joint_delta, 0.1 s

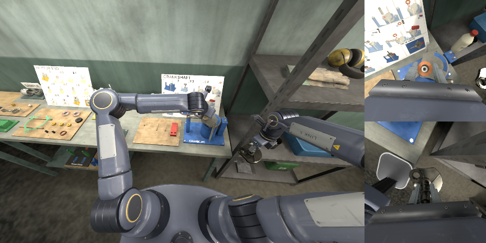R joints 72 13 63 117 142 -59 -22, 352 -333 442, 0 0 -100, 54 -84 1, 23. L joints 5 59 68 98 86 -62 56, 520 -99 506, 53 -35 -77, -55 -84 0, 39. Torso joints 555. Base. Head 4 51. Camera 49 3 998, 63 4 -78, 7 -100 0

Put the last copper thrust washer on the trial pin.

R501495503498504496498477 L504501498505496504503492 B500500500
